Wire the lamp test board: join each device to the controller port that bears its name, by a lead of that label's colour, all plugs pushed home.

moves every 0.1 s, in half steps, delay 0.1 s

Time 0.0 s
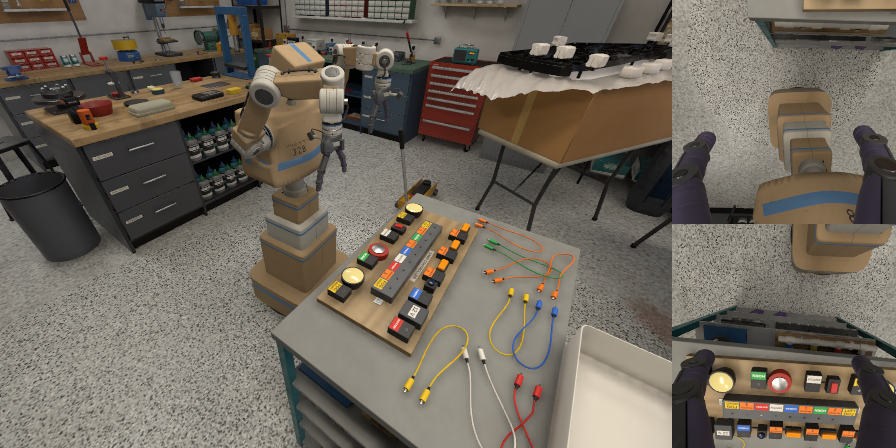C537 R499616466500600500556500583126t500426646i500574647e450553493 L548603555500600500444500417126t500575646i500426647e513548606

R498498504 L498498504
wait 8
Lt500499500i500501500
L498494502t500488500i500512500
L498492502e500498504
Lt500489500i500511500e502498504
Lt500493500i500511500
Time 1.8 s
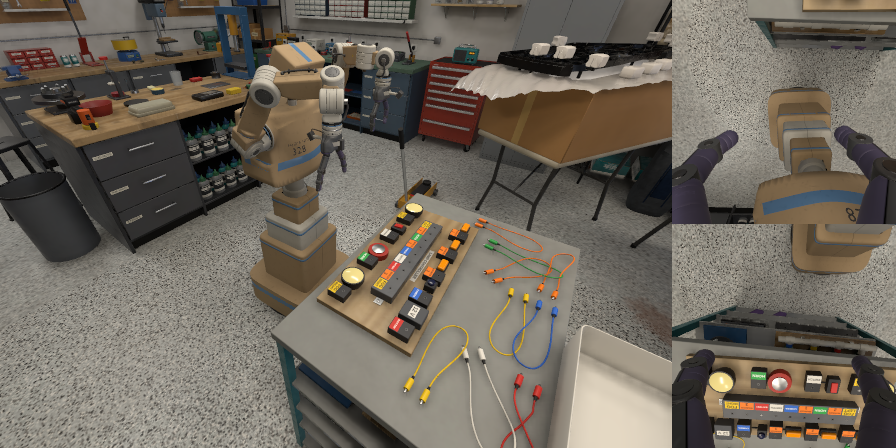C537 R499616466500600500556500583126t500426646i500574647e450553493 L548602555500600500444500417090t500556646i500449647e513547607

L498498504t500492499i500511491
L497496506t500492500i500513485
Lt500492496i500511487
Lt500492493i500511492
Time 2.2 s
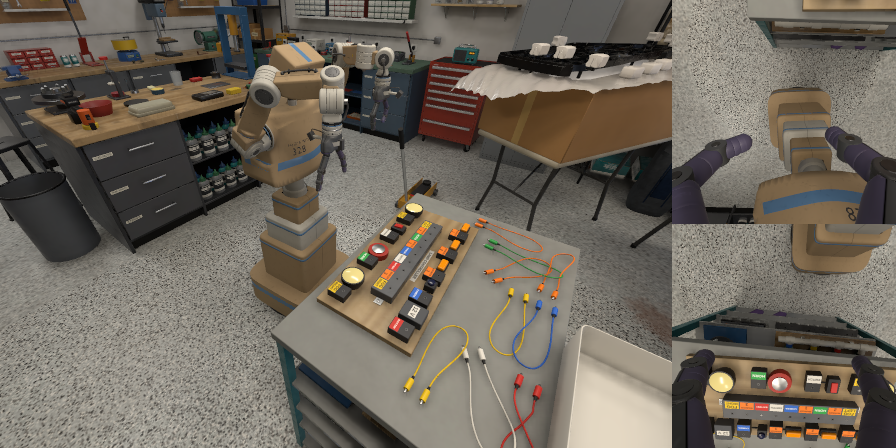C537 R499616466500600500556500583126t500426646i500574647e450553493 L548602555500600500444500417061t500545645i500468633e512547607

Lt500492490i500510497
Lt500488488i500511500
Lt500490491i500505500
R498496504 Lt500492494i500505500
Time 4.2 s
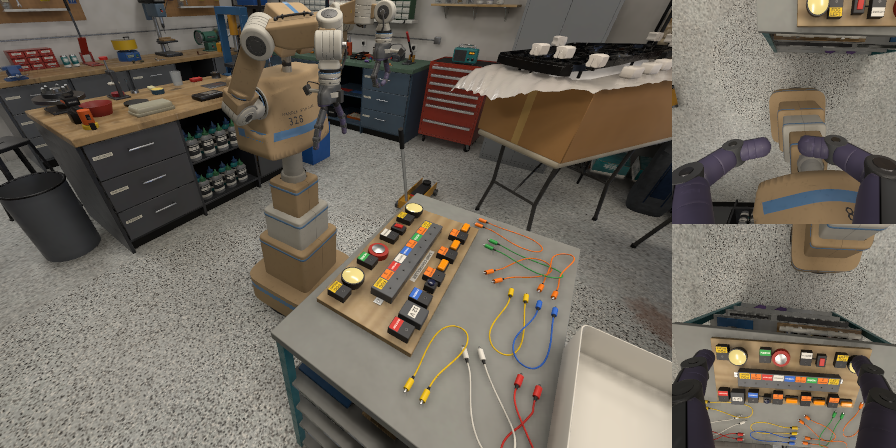C537 R499582467502600499556500583126t500426646i500574647e449521495 L546567556502600499444500417022t500520630i500481631e510514610

R496498504
hold
hold
L498496504
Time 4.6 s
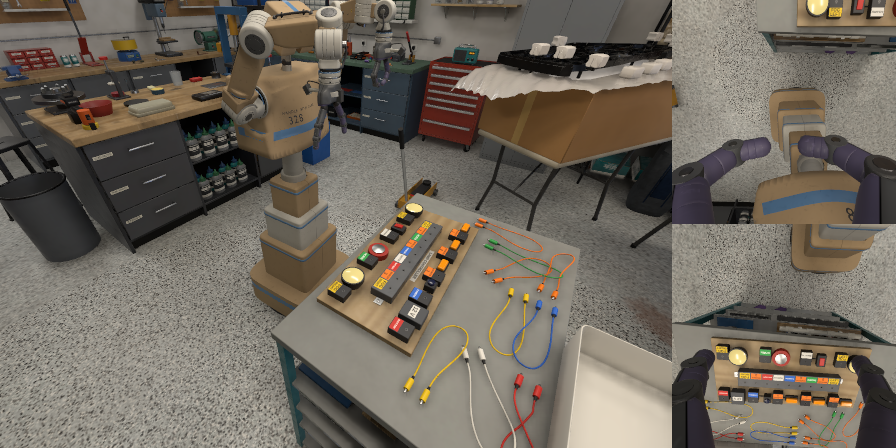C537 R499582467502600499556500583126t500426646i500574647e449520495 L546567556502600499444500417022t500520630i500481631e510513611

B500500498
B502500493
B503501486
B505501479
B506501472
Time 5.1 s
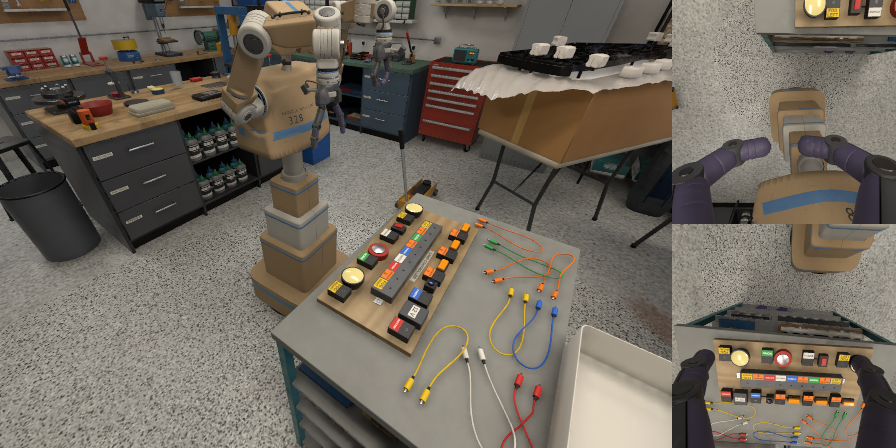C537 R496582465502600499559500581126t500426646i500574647e446520495 L546567553502600498442500419022t500520630i500481631e512513608

B508501465
B509502458
B511502453
B512502446
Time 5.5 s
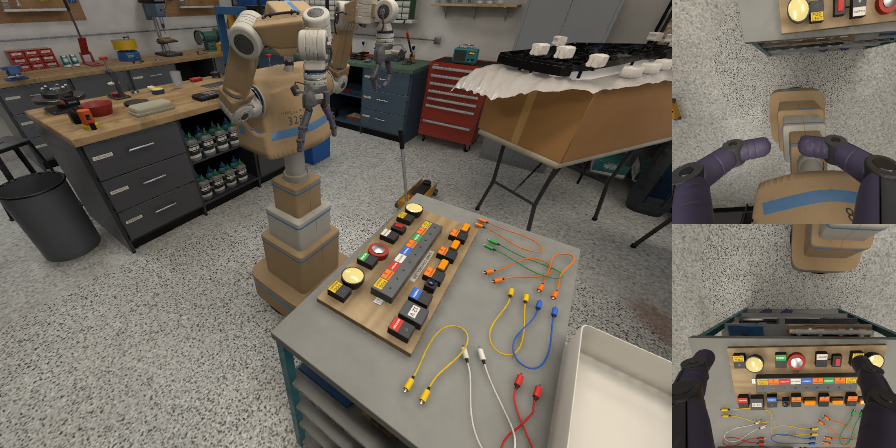C537 R488582461502600499566500575126t500426646i500574647e441520494 L545567544502600498435500424022t500520630i500481631e516513602

B514502441
B514503436
B515503432
B517503426
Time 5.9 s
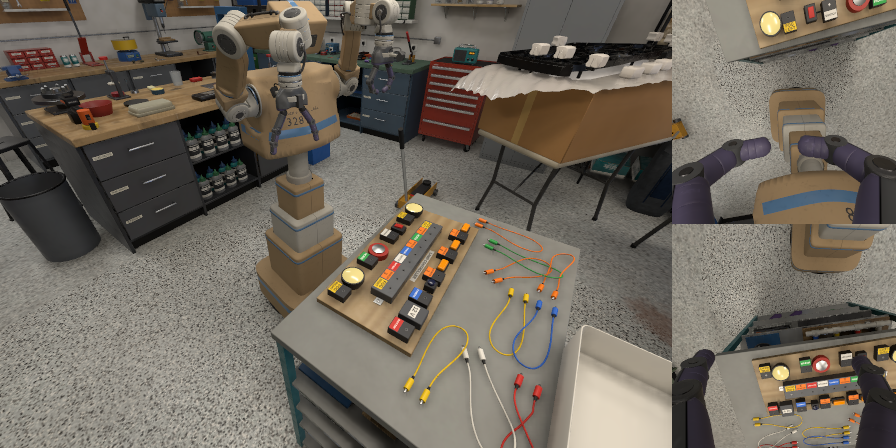C537 R469582453501600498579500562126t500426646i500574647e427520495 L541567524501600498421500438022t500520630i500481631e523513584

B518502424
B518502419
B519503416
B519503415
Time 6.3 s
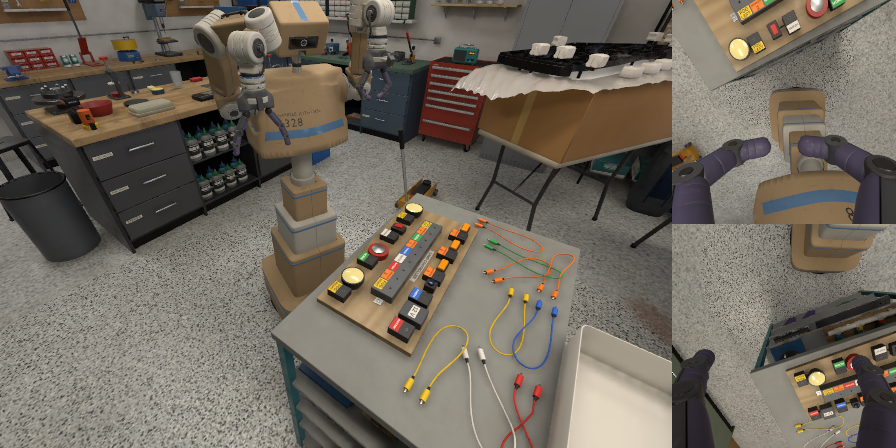C537 R448582449501600498589500545126t500426646i500574647e417520498 L532567505501600498411500455022t500520630i500481631e527513570

L501498506498500500500 B520503412
L500498504 B520503411
B521503410
B520503411
